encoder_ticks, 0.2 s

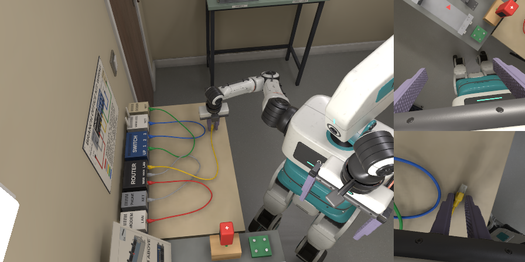R joints -64 30 75 135 66 -108 112, 79 -527 914, -8 -10 -99, -79 61 0, 22. L joints 163 7 -130 62 -19 111 -139, 361 91 1377, 0 0 -100, 0 -100 0, 128. Torso joints 393. Base. Camera 764 76 2075, -42 -44 -79, -69 73 -4
1318,2393,2897,3588,2798,824,3327,22,3906,2130,567,2756,1837,3312,467,128,393,0,0,2048

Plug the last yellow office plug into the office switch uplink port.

1317,2388,2901,3580,2796,826,3324,22,3906,2129,567,2755,1837,3313,467,128,393,0,0,2048
